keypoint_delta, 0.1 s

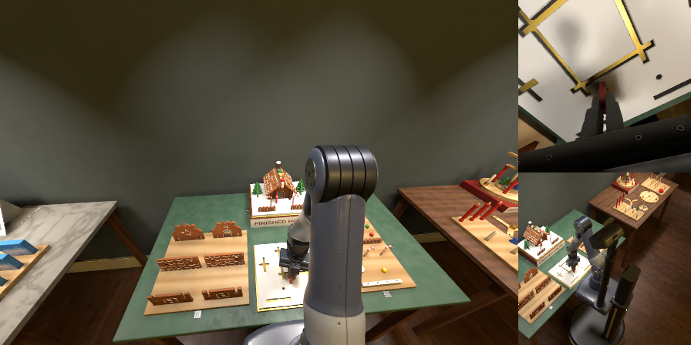R 128 721 312, -2 99 -13, 98 0 -18, 7. Base. Camera 782, 0 59 81, 100 0 0

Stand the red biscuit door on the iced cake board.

R501498501486501501512501497 B500500500
